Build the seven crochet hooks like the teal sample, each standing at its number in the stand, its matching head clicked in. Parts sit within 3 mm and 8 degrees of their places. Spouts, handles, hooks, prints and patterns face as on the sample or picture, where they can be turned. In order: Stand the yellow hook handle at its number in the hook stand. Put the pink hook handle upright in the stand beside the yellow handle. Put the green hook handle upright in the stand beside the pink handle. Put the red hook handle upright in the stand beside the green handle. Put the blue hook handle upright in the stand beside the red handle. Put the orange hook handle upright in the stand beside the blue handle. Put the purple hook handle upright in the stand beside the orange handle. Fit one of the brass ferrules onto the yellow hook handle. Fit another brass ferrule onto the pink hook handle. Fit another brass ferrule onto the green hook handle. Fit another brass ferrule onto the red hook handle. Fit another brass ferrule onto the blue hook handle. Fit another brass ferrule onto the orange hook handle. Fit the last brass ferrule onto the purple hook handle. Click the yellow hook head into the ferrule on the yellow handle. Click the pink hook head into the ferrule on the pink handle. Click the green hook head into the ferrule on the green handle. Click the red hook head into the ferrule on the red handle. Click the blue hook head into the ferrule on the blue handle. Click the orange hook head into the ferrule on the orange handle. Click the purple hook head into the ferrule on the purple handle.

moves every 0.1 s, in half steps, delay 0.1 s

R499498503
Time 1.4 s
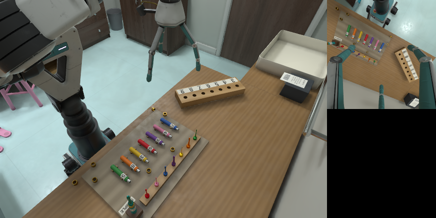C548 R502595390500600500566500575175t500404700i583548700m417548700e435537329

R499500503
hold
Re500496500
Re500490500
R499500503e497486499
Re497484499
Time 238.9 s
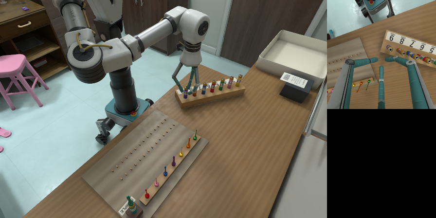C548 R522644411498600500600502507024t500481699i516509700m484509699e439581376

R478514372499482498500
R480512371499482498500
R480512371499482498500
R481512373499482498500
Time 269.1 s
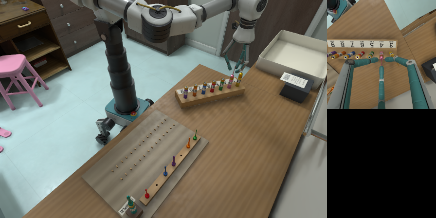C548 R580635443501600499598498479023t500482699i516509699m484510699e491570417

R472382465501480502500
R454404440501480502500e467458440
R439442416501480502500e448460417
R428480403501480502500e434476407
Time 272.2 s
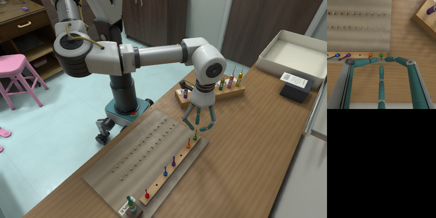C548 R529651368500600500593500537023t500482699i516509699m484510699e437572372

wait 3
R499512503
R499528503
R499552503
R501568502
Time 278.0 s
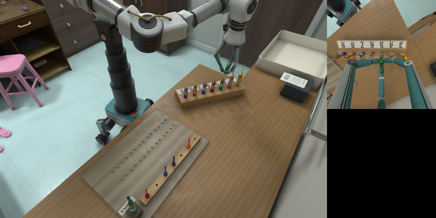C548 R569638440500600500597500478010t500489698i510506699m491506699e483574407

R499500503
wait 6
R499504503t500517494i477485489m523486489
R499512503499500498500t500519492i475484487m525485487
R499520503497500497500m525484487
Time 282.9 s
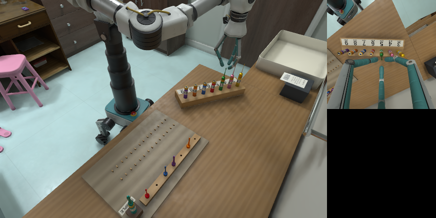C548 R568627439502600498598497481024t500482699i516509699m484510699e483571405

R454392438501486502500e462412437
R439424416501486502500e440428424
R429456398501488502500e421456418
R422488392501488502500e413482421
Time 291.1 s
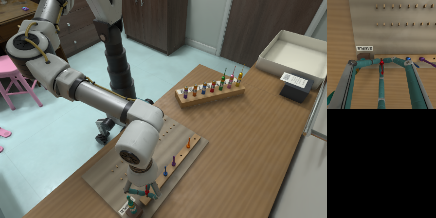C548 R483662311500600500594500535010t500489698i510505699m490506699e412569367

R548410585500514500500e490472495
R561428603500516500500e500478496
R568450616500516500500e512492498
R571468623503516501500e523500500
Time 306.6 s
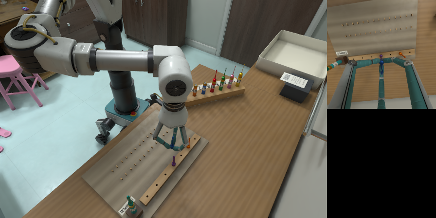C548 R504643342500600500597500524010t500489699i510506699m490506699e415563366

R557476626500518500500i489491495
R560486627502520499500
R560492629502520499500e555510510
R560496629502518499500
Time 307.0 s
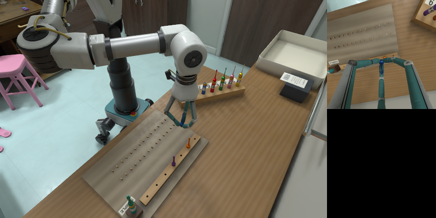C548 R513638362500600499599500514010t500489699i510505699m490506699e421564367

R558496630500518500500
R558496630500518500500
R558496628500518500500
R558496628502518499500
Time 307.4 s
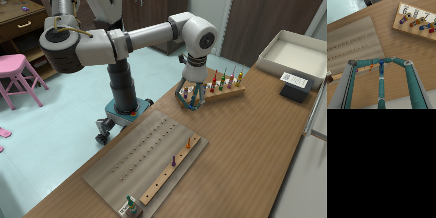C548 R524638386500600500600500502010t500489699i510505699m490506699e432566370

R558496628502518499500e582514532
R558496630502518499500e586512537
R560496629500520500500e588510542
R557498626500518500500
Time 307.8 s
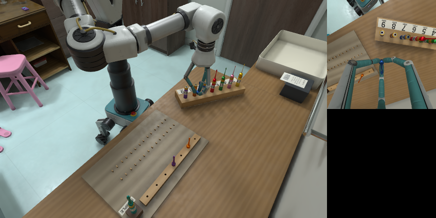C548 R534638407500600500600500491010t500489699i510505699m490506699e446569375

R555498620500518500500
R548498606500516500500
R539498588500514500500
R527496562
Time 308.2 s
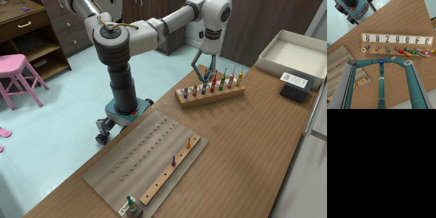C548 R543638426499600500598501481010t500489699i511505699m490506699e460571384

R518496542501506497500
hold
hold
R500498504500500500500
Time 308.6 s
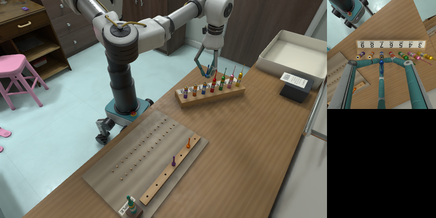C548 R546638433500600500597500478010t500489699i511505699m490506699e466572388

hold
hold
Rt501509497i487492495m510493496
hold
hold
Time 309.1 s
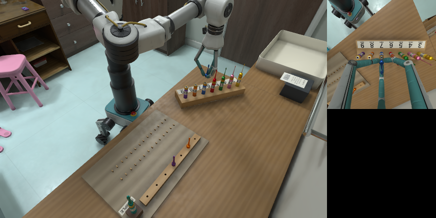C548 R546638433500600501597500478010t500489699i510505699m490506699e466572388

hold
hold
R500506504497500499500t501513495i483488492m516490493
R500512504495500498500t501514495i482487491m517489492
R498520505495500498500t501514495i481487491m518489492
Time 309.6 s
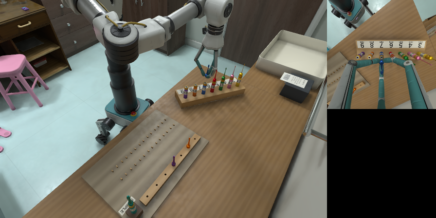C548 R546638433500600500597500478010t500489699i510505699m490506699e466572388

R499522503495500498500t501514495
R499522503495500498500t501514495
R499518503495500498500t501514495
R499514503t501514495
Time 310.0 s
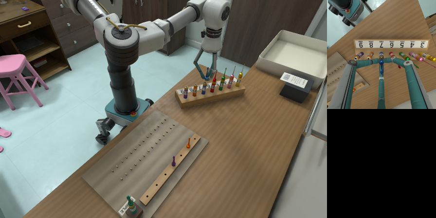C548 R546642433502600497597498478009t500489699i510505699m490506699e466574389

R499510503
R499510503
R499508503
R499510503
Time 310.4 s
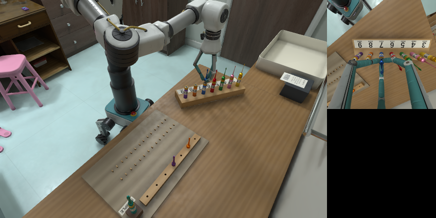C548 R546644433502600496597497478009t500489699i510505699m490506699e465575389

R499510503
R499510503
R499512503t501514495m517490493
R499514503t501515494i479486490m518489492
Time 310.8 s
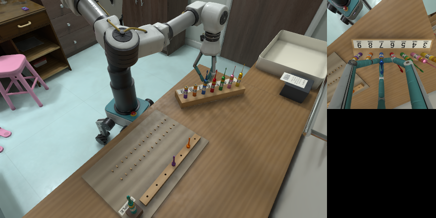C548 R546646433502600496597497478009t500489699i510505699m490506699e465576389

R499516503t501517493i477485489m521487490
R499516503t501519492i475483487m524486488e497502499
R499516503t501520492i473482486m525485488
Rt501520492
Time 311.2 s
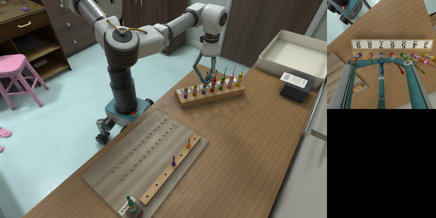C548 R546648433503600496597497478009t500489698i510505699m491506699e465577389

Rt501520493i474483487
Rt501520493
Rt501520493
Rt501520493
Rt501520492
R497506503t501510497i487491495m513492495
R497502503t500501500i500500501m500500501
R497500503t500499500i501500500m499500500
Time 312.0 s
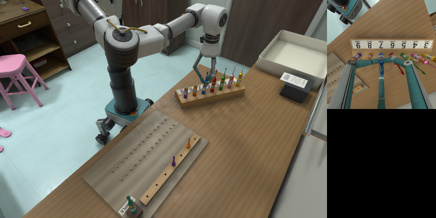C548 R546648433503600496597497478010t500489698i510505699m490506699e465577389

R499498503t500499500i501501500m499501500
R499496503t500498500i501500499m499501499
Rt500497500i502501500m498501500
R499494503m498501500
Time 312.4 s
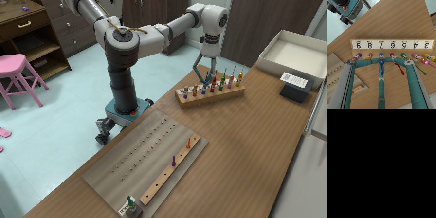C548 R546648433502600496597497478015t500486699i513506699m488507699e465577389

Rt500498500i503502500m497502500
Rt500498500i502502500
Rt500498501m498501500
R499496503t500498501
R499486503
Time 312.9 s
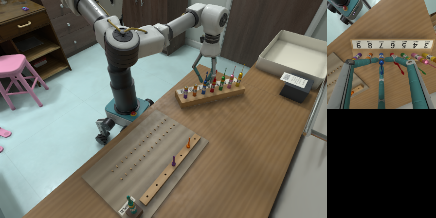C548 R546648433502600496597497478021t500483699i515508699m485509699e465576389

R499474503
R499452503
R499430503
R499404503500494500500
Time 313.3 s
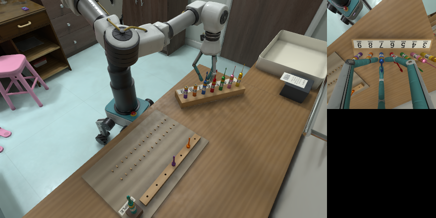C548 R546644433502600496597497478023t500482699i516509699m484509699e465575389

R497384499501486502500
R496372489501482502500e503432484
R490374472501480502500
R479396444501478502500e470426464
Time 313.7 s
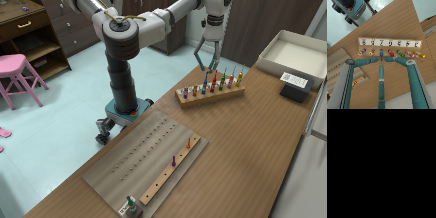C548 R546627432502600496599497483023t500482699i516509699m484509699e467567387

R467426416501478502500e449434455
R461470395501478502500e430458449
R458508386501478502500e425486453
R458540386501478502500
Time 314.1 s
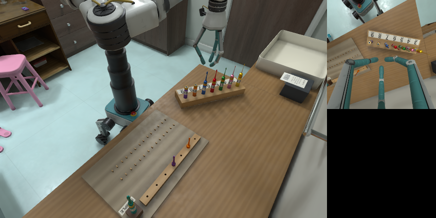C548 R542614420502600497600498496023t500482699i516509699m484509699e460556380

R461558389501478502500
R461566393501478502500
R461570395501478502500
R461572395501480502500
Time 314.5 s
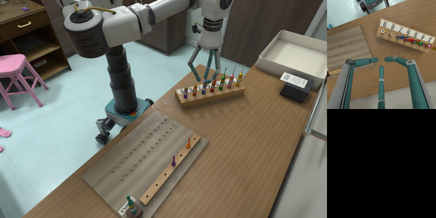C548 R535622401501600498600499508023t500482699i516509699m484509699e448559374

R461574395501480502500
R461572395500478500500
R461572395500478500500
R463570399500478500500
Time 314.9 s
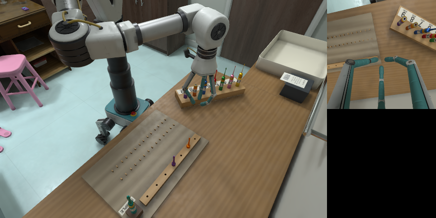C548 R529634383500600499598500520023t500482699i516509699m484509699e438563371

R464568402500480500500
R469558416500482500500
R474546431500486500500
R482532451498490501500
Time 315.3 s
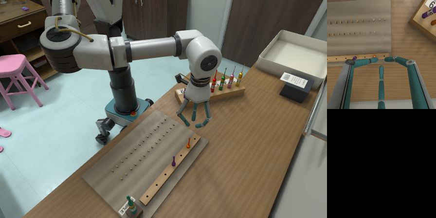C548 R524645368500600500595500531023t500482699i516509699m484509699e432566370

R486520469498494501500
R492510484
hold
hold
